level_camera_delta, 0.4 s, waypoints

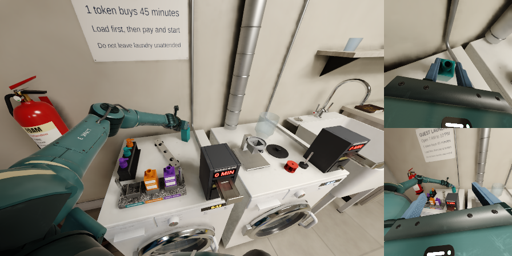R 312 57 10, -48 7 87, 87 -6 48, 110. L -49 461 707, 32 60 73, 91 0 -40, 37. Base. Head 25 34. Camera 593, 0 56 83, 100 0 0

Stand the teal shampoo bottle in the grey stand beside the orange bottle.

R500500500 L502514507499500500499 E499500
